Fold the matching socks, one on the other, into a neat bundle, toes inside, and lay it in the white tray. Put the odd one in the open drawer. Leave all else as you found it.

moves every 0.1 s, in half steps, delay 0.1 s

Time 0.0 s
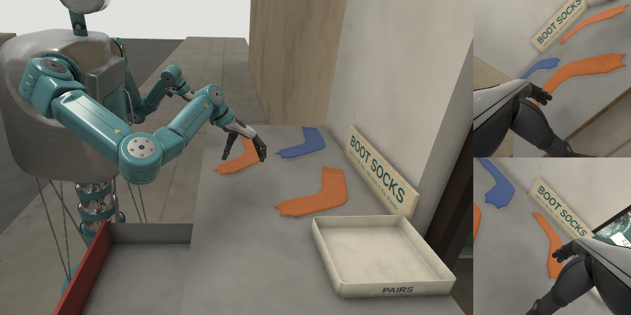C529 R507617460500600500600500506097t515488623i521606624m504606625e448585396 L462624552500600500400500494096t515512623i521394624m504394625e388622576

hold
B501501497
B505503488
B510506475
B516509463
B520512453
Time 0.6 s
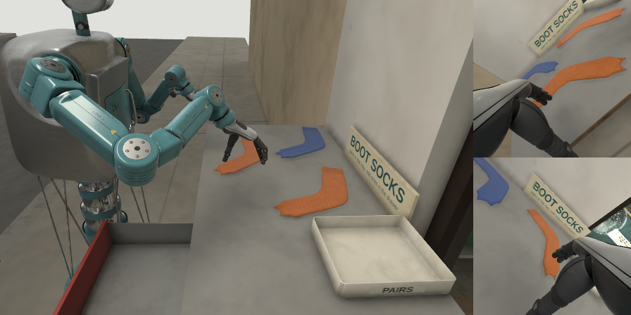C529 R509617453500600500600500499097t515488623i521606624m504606625e446585394 L470624548500600500400500501096t515512623i521394624m504394625e398622577

B524514444
B527516436
B530517429
B531518425
B532518424
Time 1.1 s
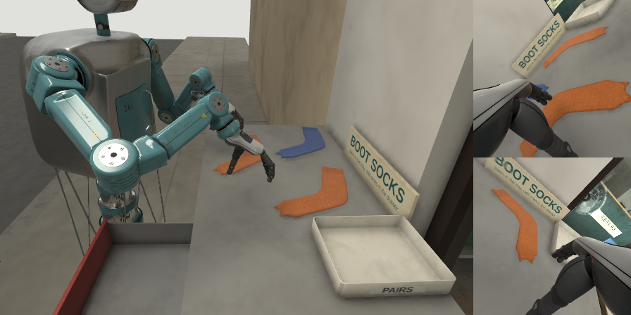C529 R512617432500600500597500477097t515488623i521606624m504606625e438586387 L494624532500600500403500523096t515512623i521394624m504394625e426622577

B532518424
B532517426
B530516430
B527515436
B523514443
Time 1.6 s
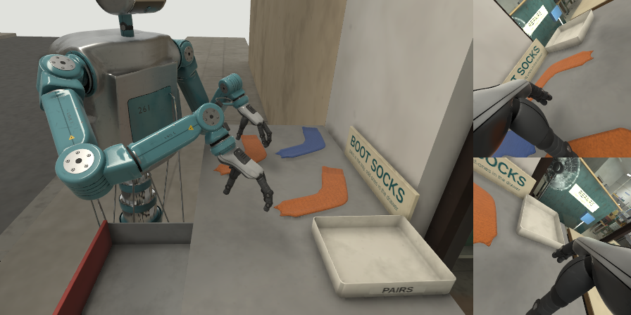C529 R508617403500600500587500451097t515488623i521606624m504606625e425586381 L519624505500600500413500549096t515512623i521394624m504394625e467622566

B519512453
B515509464
B511506475
B505503487
hold
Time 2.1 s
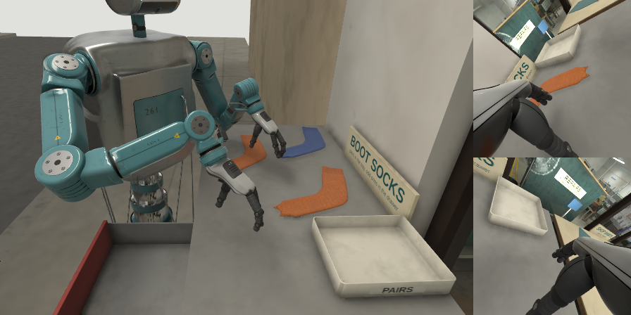C529 R503617389500600500579500439097t515488623i521606624m504606625e416586379 L528624488500600500421500561096t515512623i521394624m504394625e489622554

hold
hold
hold
hold
hold
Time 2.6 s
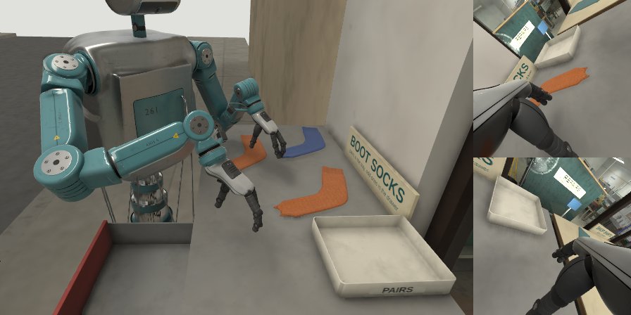C529 R503617389500600500579500439097t515488623i521606624m504606625e416585379 L528624488500600500421500561096t515512623i521394624m504394625e488622555

R507502512500492500500t500503501i500497501m500497500 L524504502501508497500t500497501i500503501m500503500
R518506526500484500500t500508501i500492501m500491500 L550508503501518495500t500492501i500508501m500509500
R532510546500472500500t500512501i500489501m500488500 L569504515501530490500t500488501i500511501m500512500
R541512562499462498500t500511500i500488500m500488500 L576498529502540487500t500488500i500512500m500512500
R544514569501458497500t500511500i500489500m500488500 L583498534501544486500t500489500i500511500m500512500
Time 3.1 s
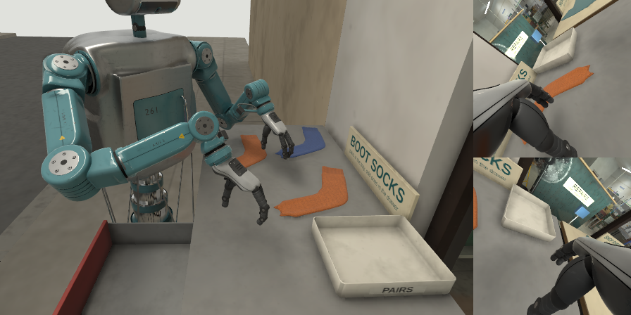C529 R507618396500600500587500451084t515498625i521596626m504596625e418586381 L539625490505600501431503573083t515502625i521404626m504404625e492620559

R546514570501458497500t500512500i500489500m500488500 L590500530500544484500t500488500i500511500m500512500
R547514567501458497500t500513500i500488500m500488500 L595502527500544484500t500486500i500512500m500512500
R545514568499458498500t500512500i500489500m500488500 L596502529502544485500t500488500i500511500m500512500
R545514568499458498500t500511500i500490500m500490500e539494523 L596502529502546485500t500494500i500507500m500507500e544462511
R545514568501458497500t500506499i500496499m500498499 L594504528501546483500t500494499i500504499m500502499
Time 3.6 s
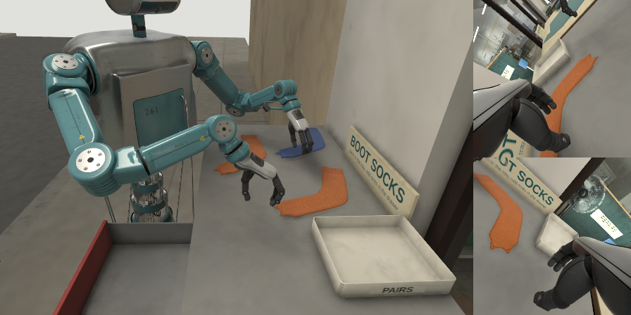C529 R519622414501600500599499487049t515515624i521578626m504578625e428587387 L563625498518598498466508594048t515484624i521422626m504422625e503609570

R545516564501458497500t500499500i500498500m500499500 L594504528500546484500t500501500i500502500m500502500
R541518562501458497500t500501500i500498500m500498500 L592506526502544485500t500497500i500503500m500503500
R539518554501458497500t500507499i500494499m500496499 L586508523502544485500t500494500i500505500m500503500
R536524549501460497500t500501500i500499500m500499500 L577516520502544485500t501481496i500513497m500506498
R539540546502472499500t500505500i500497500m500498500 L570530512502536487500t500499500i500501500m500501500
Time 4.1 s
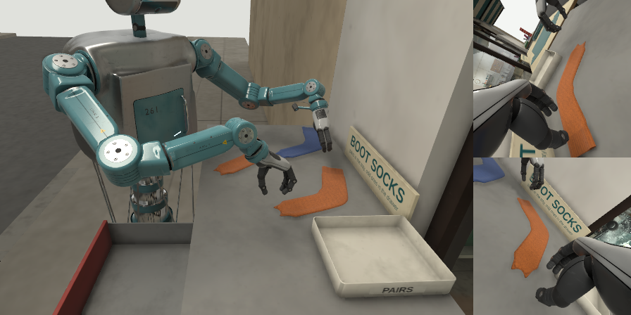C529 R530627430503600501597497525036t515522624i521571625m504573625e438586394 L587627504528595489507509599037t515479624i521428625m504426625e516599566

R545556548500486500500t500498501i500502501m500500501 L560546504501526490500i500497501
R542566536 L535564488501514495500
R533568520i500502500 L510574478502506496500
R521556508t500499500 L497564476
R512538505e510502517 L497544483
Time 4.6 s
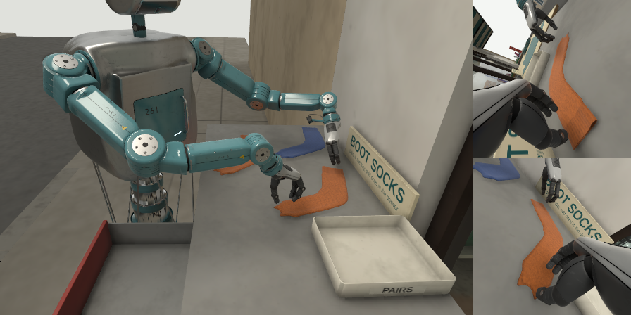C529 R540641438502600501594497534038t515521625i521573625m504573625e448588408 L597641501531594485525508597037t515479624i521427626m504427625e524595554

R505518501e505496504 L498522492
Re502496499
R500500500
hold
hold
R501500502 L501500502
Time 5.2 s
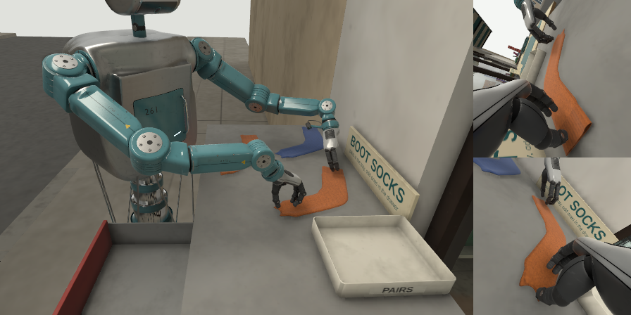C529 R541645439503600501594497534038t515520625i521573625m504573625e449588411 L596645500532594485524507597038t515479624i521427626m504427625e524597551

R500502504500498500500 L500500507500498500500
R500502504e502494496 L500500512
R500504504502498499500e504490495 L498502513500498500500
R502502503501498497500e502490496 L500502512498498501500
R501502506e504492500 L500502512498496501500
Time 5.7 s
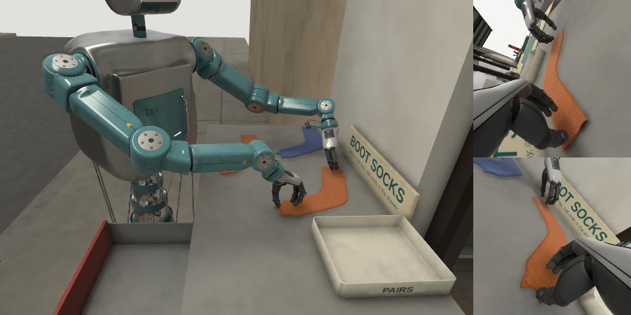C529 R542645440504600501593496536038t515520625i521573625m504573625e450587410 L596645502532594485523508597038t515479624i521427626m504427625e523598553

R501504506500498500500e504494500 L499504510
R500506504e505494501 L500506507
R501508502e503494501 L500508504
R501508502e503494501 L499508503
R498510501e503496501 L498510501
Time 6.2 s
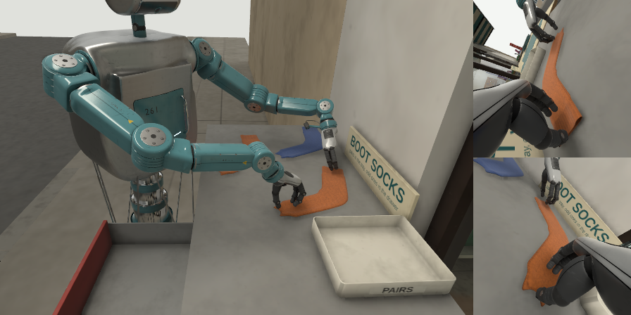C529 R542647441504600501593496536038t515520625i521573625m504573625e451585410 L596647504532594485521508597038t515479624i521427626m504427625e522598554

R500510500e503496501 L500510500
R500510500e504498502 L500510500
R500510500 L500510500
R500508500 L500508500
R500508500 L500508500
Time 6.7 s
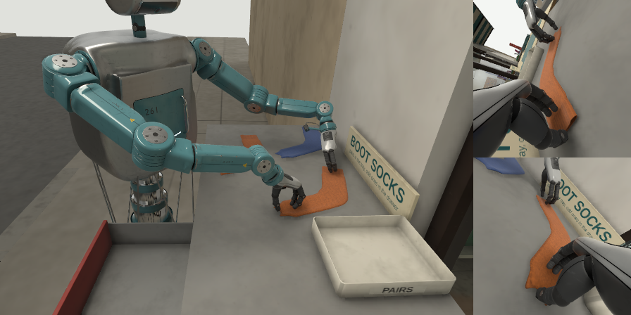C529 R542649441504600501593496536038t515520625i521573625m504573625e451585411 L596649504532594485521508597038t515479624i521427626m504427625e522599553

R500508500 L500510500
R500510500 L500510500
R500500500 L500500500
hold
hold
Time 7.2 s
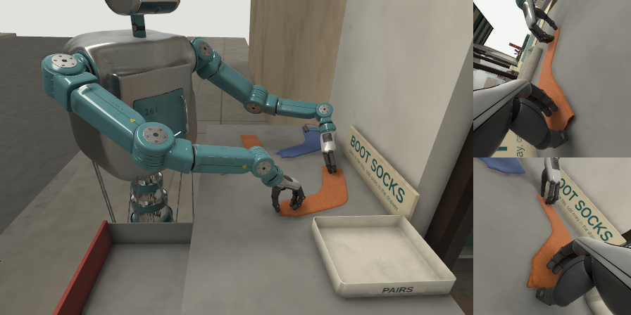C529 R542650441504600501593496537038t515520624i521573625m504573625e451585411 L596650504532594485521508597038t515479624i521427626m504427625e522599553

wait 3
Rt500501500i500499500m500499500 Lt500499500i500502499m500501500
R501502502t500505500i500495500m500495500 L499502498t500495500i500506500m500505500
R504502502 L500502496
R505502504t500505500i500495500m500495500 L499502494t500495500m500505500
R507502503t500505500i500495500m500495500 L500504493t500496500i500506500m500505500
R507504503t500505500i500495500m500495500 L499504494t500496500i500506500m500505500
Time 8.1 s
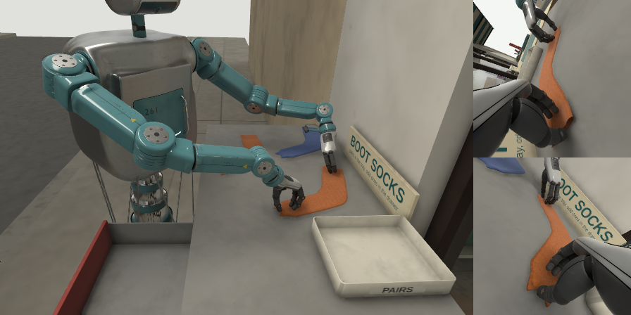C529 R543650441504600502593496536029t515525625i521568625m504568625e452585413 L596650503532594485521508597028t515475624i521433626m504432625e522599552

R508506502t500505500i500495500m500495500 L498504492t501496500i500506500m500505500
R507506503t500505500i500495500m500495500 L500506493t501496500i500506500m500505500
R505506501t500506500i500495500m500495500 L500506493t501496500i500506500m500505500
R507508500t500506500i500495500m500495500 L499506494t500496500i500506500m500505500
R508508502t500507500i500495500m500494500 L499508494t500495500i500507499m500505500
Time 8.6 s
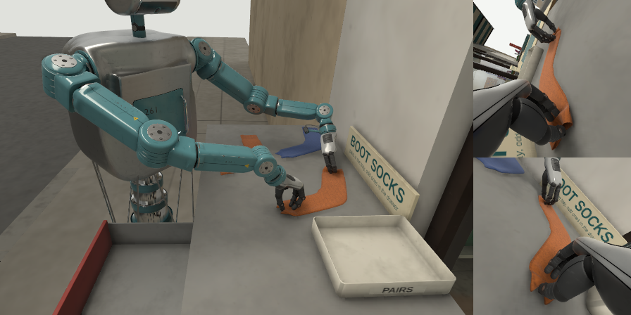C529 R544650442504600502593496537018t515529625i521561626m504561626e453585415 L595650502532594485521508597016t515471624i521441626m504439625e522599552

R507506503t500508499i500495500m500494500 L500508496t500495500i500507499m500505500
R505506501t500509499i500495500m500494500 L501508495t500495500i500506499m500505500
R507506500t500508499i500494500m500494500 L500508496t500495500i500501500m500505500
R507506500t500506500i500494500m500494500 L500508496t500494500i500499500m500505500
R505506501t500506500i500494499m500494500 L498508497t501494500m500505500
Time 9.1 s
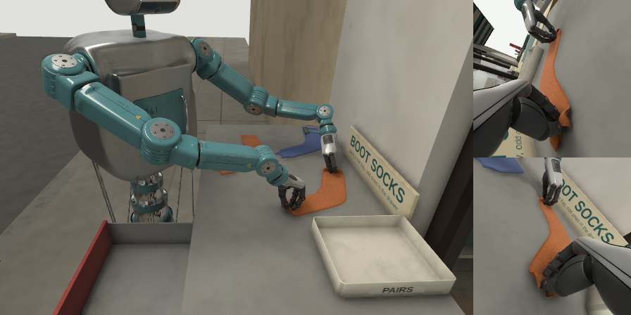C529 R546650443504600502593496537000t515537625i521552626m504552626e455585418 L595650500532594485521508597002t515465625i521449625m504447625e522599551

Rt500508499 Lt501493499m500506499
Rt500507498m500498499 L499508498t501491499
R499510498t502519493i499489496m500494497 Lt501493498i500501500m500502499
Rt503529487i498482492m501491494 Lt502482494i499509497m501505497
R499508498t504535483i497479489m501489493 Lt504471488i499516493m501510495
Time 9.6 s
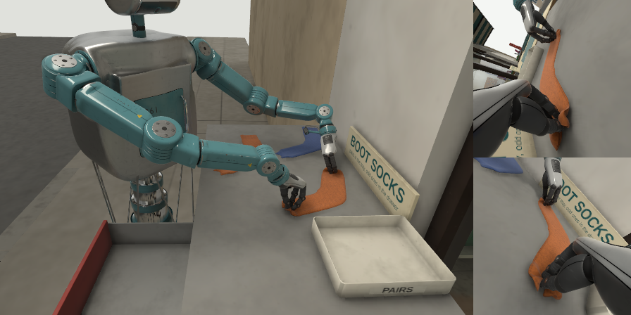C529 R546650443504600502593496537000t515539625i522549625m504549626e455585419 L595650500532594485521508597000t514462626i521447625m504450626e522599551

Rt504531485 Lt504466484i499519491m501512494
Ri498483491 Lt504466484
Rm500488494 Lm501511494
Li498519491
R499494498 L500494500
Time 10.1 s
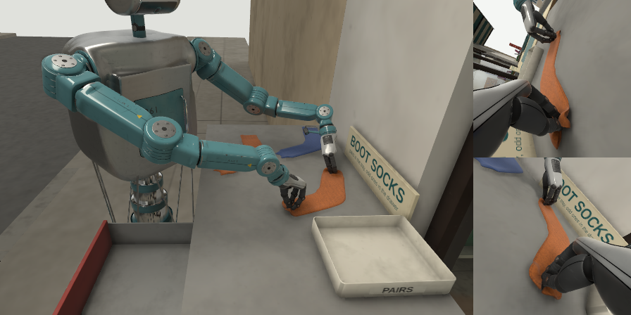C529 R546650443504600502593496537000t514542624i521547624m503549625e455585419 L595650499532594485521508597000t514461625i520448625m503452626e522600551

R498476497m503489494 L500476500
R490448499 L489450502t504468485i497519491m503508495
R476426503 L476428503t503476490i497514494m502506497
R454426504 L452428505t502482493i497511495m501504497
R433438505 L434438507500500500500t501479492i497513495m499506497
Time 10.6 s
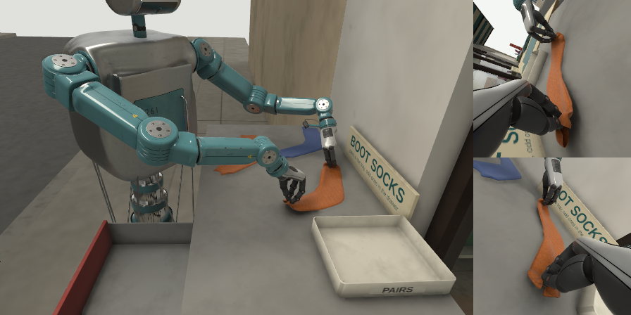C529 R544641443504600501593496536000t513543624i521547624m502549626e453582411 L593641500532594486521508597000t516460625i523448626m506452626e521599556

R421448508 L421450508t502476490i497515493m501507496
R418452507e457482435 L418454507t503473488i498518492m501508495
R423458508e461482446 L422458507t504470486i499520491m501509495
R431464506 L432462508t505468484i500522489m501510494
R447474506 L449474505
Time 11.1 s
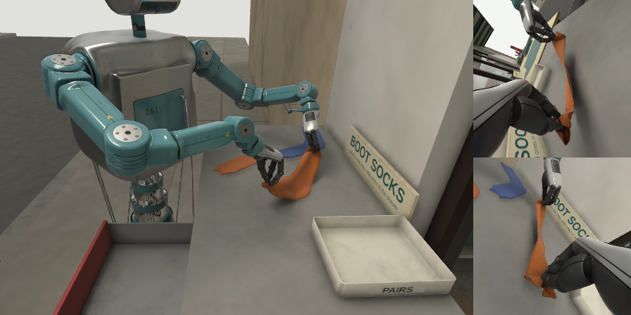C529 R524626445505600501593495536000t513543624i521547624m502549626e440577391 L572626502532594486521507597000t516460625i521447626m504452625e510601574

R464482503 L465482504i497521490
R482490501 L482492501t503469485i497520490m501508495
R494496501 Lt502477490i498515493m501505497
Lt501484494i497511496m501502499
L500500500
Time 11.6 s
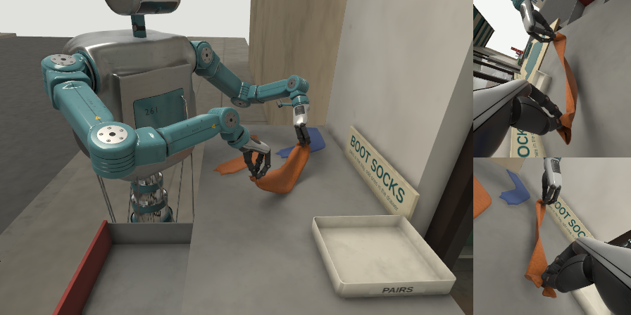C529 R517623446504600502593496536000t513543624i521547624m502549626e438576388 L566623502532594486521508597000t516459625i523447626m503455624e508601576

Li497511496
Lt501484494
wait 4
B500501502
B497506511
B492514527
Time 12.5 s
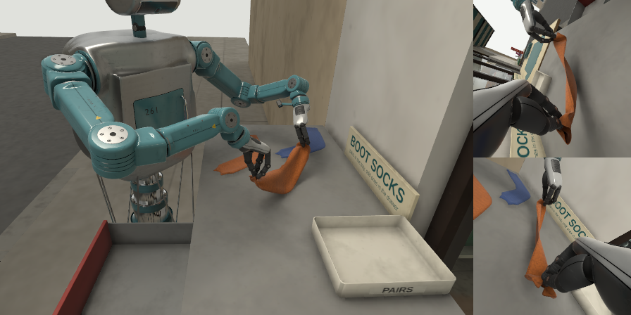C529 R517623446504600502593496537000t513543624i521547624m502549626e438576388 L566623503532594486521508597000t516459625i521447626m504455624e508601576

B486523544
B481530557
B479533563
B479533564
B482530558
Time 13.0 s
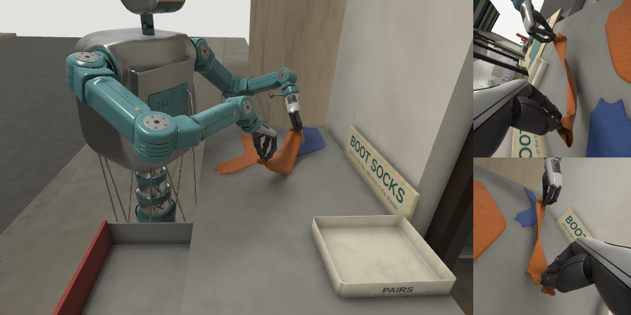C529 R527623484503600502584496554000t513543624i521547624m502549626e462576415 L563623549534594492502508600000t516459625i521447626m504455624e490601614

B485524547
B490516532
B496507514
hold
hold
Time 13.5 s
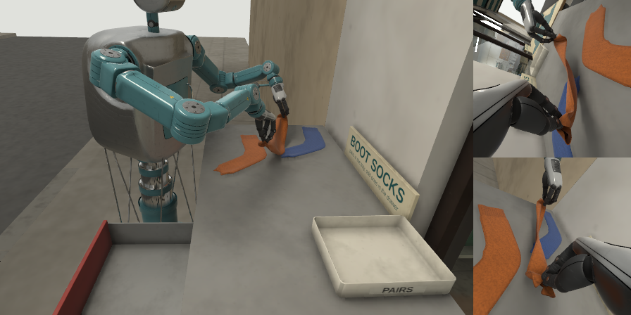C529 R529623510503600502577496564000t513543624i521547625m502549626e472576430 L557623579535594496489508599000t516459625i521447626m504455624e479601630

B500501501
hold
hold
hold
hold
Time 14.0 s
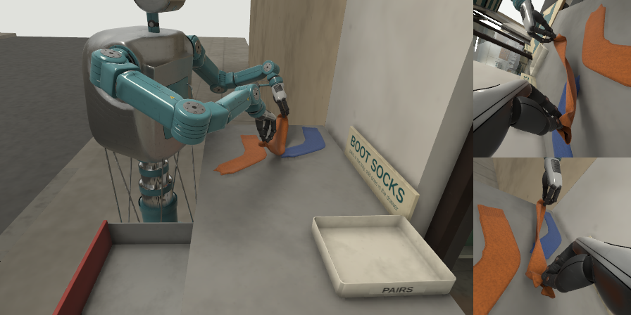C529 R529623509503600503577496564000t513543624i521547625m502549626e472576430 L557623579535594496489508599000t516459625i521447626m504455624e479601630

hold
hold
hold
R483500491500498500500 L482500492498500508500
R465502481502496499500 L460500484497498518500
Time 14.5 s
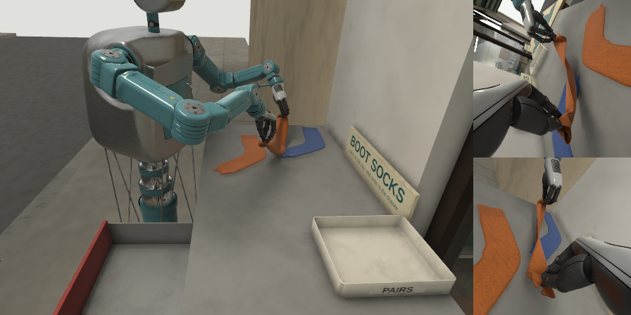C529 R529623509503600503577496564000t513543624i521547625m502549626e472576430 L557623578535594496489508599000t516459625i521447626m504455624e479601630

R441504467502494499500 L433500473498496532500
R424506459503494498500 L417502466496496540500
R422514463503494498500 L415514471496496540500t501482494i499513495
R429528475502494499500 L423526480496498533500t501479492i498514494m501504498
R441546491 L436544494t502477490i498516493m501505497
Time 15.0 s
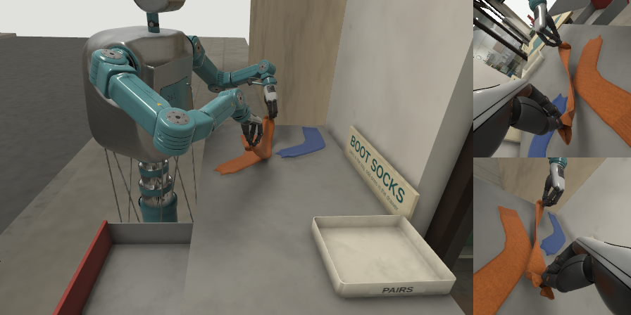C529 R514624502505600505573493567000t513543624i521547625m502549626e462579417 L539624572509599494485507599000t516459625i522447626m504454624e476601632

R449558505 L446558504500500507500t501478491m501505497
R456556512 L454558509t501484494i500512495m501503498
R461548516 L459546510
R465536516 L463536508
R467528515e490520506 L466528506m500504498
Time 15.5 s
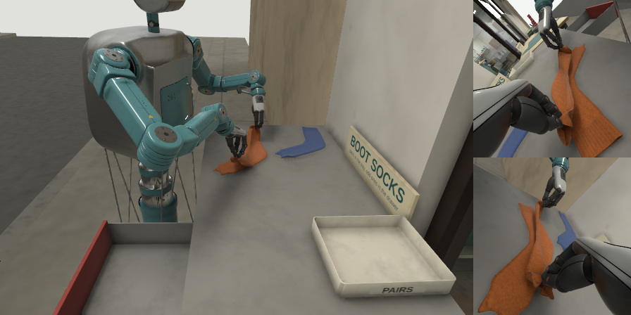C529 R500638503505600505572493569000t513543624i521547625m502549626e453590416 L524638573501600494483506598000t517458625i523446626m505453625e461605634

R477520512 L473520505
R485514506 L482514506
R493508504 L492508502
hold
R500500500
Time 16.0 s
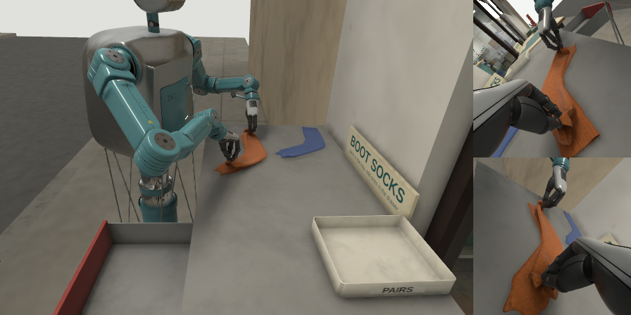C529 R496642505505600505572493569000t513543624i521547625m502549626e452592417 L519642574501600494484506598000t517458625i523446626m504453625e456605634

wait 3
R500500500
hold
hold
R497500499t505524488i498486493m502493495 L499500503t500489496i498509497m500500499
R496500498t503504497i500503500m501506499 L499500505t499503499i498496499m499488501
R495500496t502483501i501521502m500519500 L497500507t498518500i499489499m500480502
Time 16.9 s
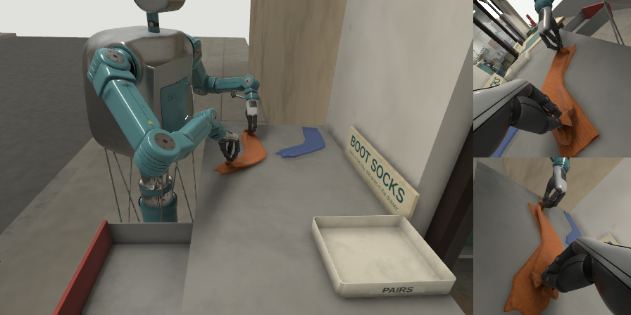C529 R495642505505600505572493569000t514543624i521548625m502550626e452592417 L519642574501600494484506598000t517458625i523446626m504453625e456605634

R494498494t502477501i501523501m501520500 L497498507t499521500i499483500m500478501e492504498
R492498495t502478501i500518501m501516500 L498498508t500520500i499482500
R492500495t500487500i499512499m501511500 L498500508t500510499i499489500m500490499
R493500497m501506500 L498500508498500501500
R495500496m500503500 L497500507t500501500i500499500
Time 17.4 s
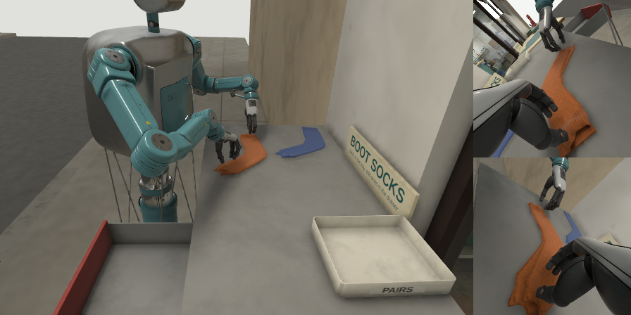C529 R494642504505600505572493569039t515520624i521573625m504574625e450592415 L518641576501600493484507598039t515480624i521426626m504427625e454605634

R494498494 L497500507
R494498494 L497500507
R492500495 L498498508
R493500497 L498500508
R495500496 L498500508
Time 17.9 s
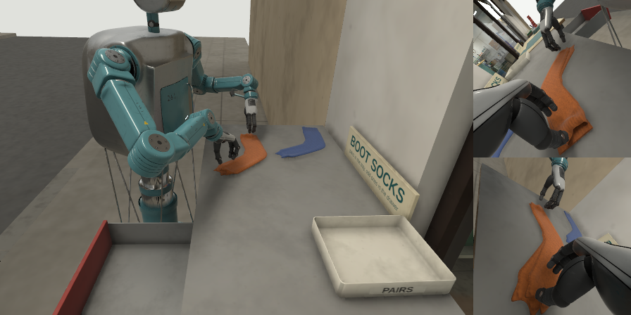C529 R492641503505600505572493569041t515519624i521574625m504574625e449592414 L518641578501600493483507598040t515481624i521426626m504426625e453605635

R494498494 L497500507499500498500
L496500505
hold
hold
R500504500 L501502502
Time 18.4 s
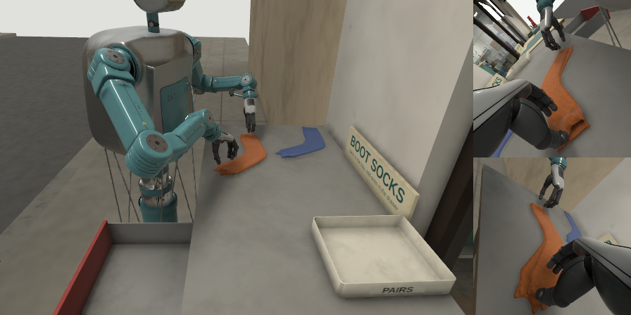C529 R491641502505600505572493569041t515519624i521574625m504574625e448591413 L517641579501600492484508598040t515481624i521426626m504426625e452604635

R496520498499500498500 L501518502
R495536496 L501534502503500501500
R495540496 L500538500
R498536497 L500534500
R497526499 L498526501
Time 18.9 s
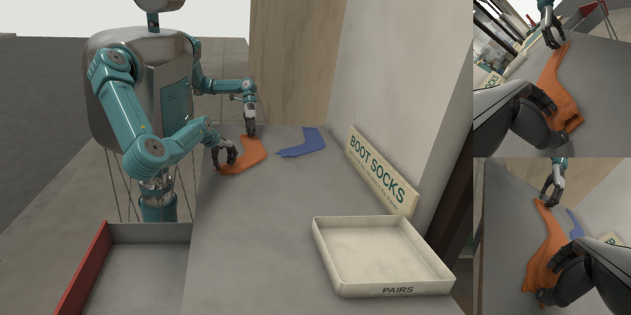C529 R490649501505600505572493569041t515519624i521574625m504574625e445595414 L517648579501600494484507598040t515481624i521426626m504426625e451606634

R500518500 L498518501
R500510500 L500510500
R500508500t500501500
hold
hold
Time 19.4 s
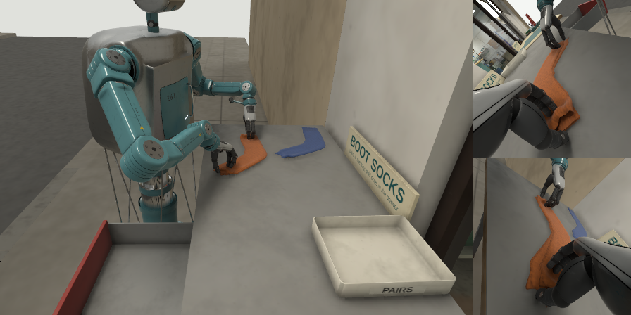C529 R490650501505600504572493569041t515519624i521574625m504574625e444595414 L517650580501600494483506598040t515481624i521426626m504426625e451606633

R502506499t500506500i500496500m500495500 Lt500494500i500506500m500505500
R504504502t500505500 L501504497
R505504504i500495500 L501504495i500506500
R505504504t500506500i500495500m500495500 L503504493t500494500i500506500m500505500
R505504504i500496500m500495500 L501504495t500495500i500506500m500505500
R507504503t500506500i500495500 L501504495t500495500i500506500
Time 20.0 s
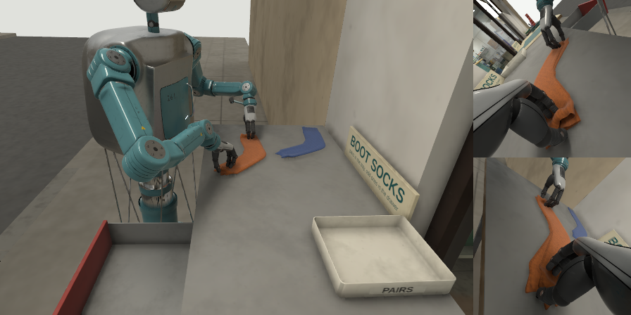C529 R491650502505600504572493569034t515521625i521569625m504569625e445596415 L517650579501600494484506598030t515476625i521432626m504431625e451606633

R507504503t500506500i500495500m500495500 L500504493t500495499i500507499m500505500
R508504505t500506500i500495500m500495500 L501504495t500495499i500507499m500505500
R506502506t500506499i500495500m500495500 L501504495t500495500i500507500
R505502504t500507499i500495500m500495500 L501504495i500505500m500504500
R505504504i500495500m500495500 L501504495t500497500m500504500
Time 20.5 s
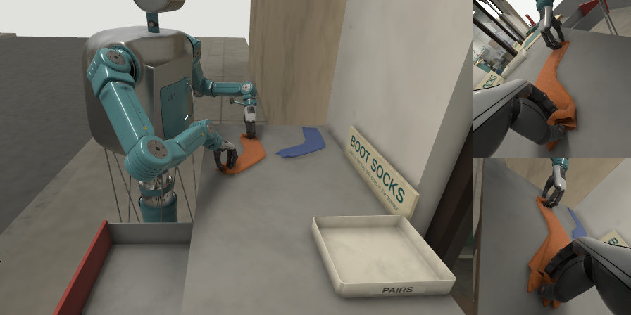C529 R492650503505600505572493569020t515528625i521562625m504562625e446596416 L518650577501600493484507598015t516470624i521440626m504439625e452607633

R505504504t500504500i500495500m500495500 L500504496t499495500m500504501
R505504504t500503500 L500504496t499495500i500501500
R504504502t500504500 L501504495t500495500m500502500
R504504502t500505500 L501506495t501490497i500508498m500503499
Rt501505499i500497499m500498500 Lt502481493i499514495m500506497
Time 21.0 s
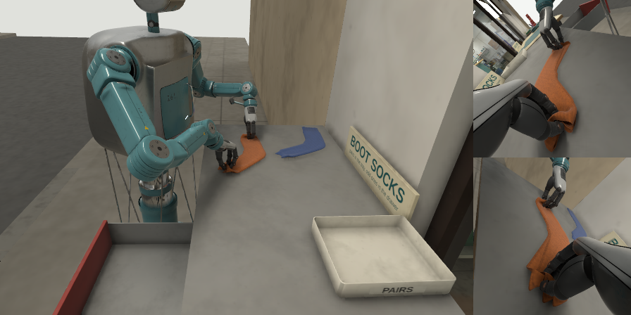C529 R493650504506600505572492569007t515534624i521555625m504556625e447596417 L518650575501600493484507598005t515465625i521445625m504444625e453607632

Rt502515495i499490496m501495498 L500504500i499512496
Rt502521491i499486494m501492497 Lt501487496i499509497m500503499
Rt501516494i499489496m500494498 Lt501491497i500507498m500501500
Rt501513495i500490496m500496498 Lt501493498i500505498
Rt501512496i500492497m500497499 Lt500494498
Ri500491497 Lt500496499i500503499m500500501
Rt501514495i499491497m500496499 Lt500497499
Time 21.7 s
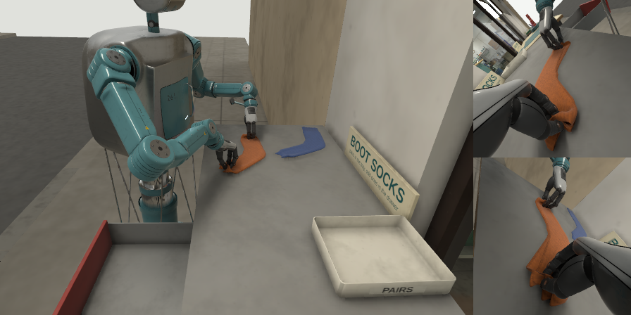C529 R494650504506600505572492569003t516536624i522553625m504553625e447597417 L518650575501600493484507598003t515464625i521446625m504447625e453608632

R500502500t501515495i499490496 Li500502499
R504490502m500495498 Lt500497499
R510474508499498503500i499490496 Lm500499500
R519450517499496503500 Lt500498500i500502500
R527434526500494500500
R536434537500490500500t501516495
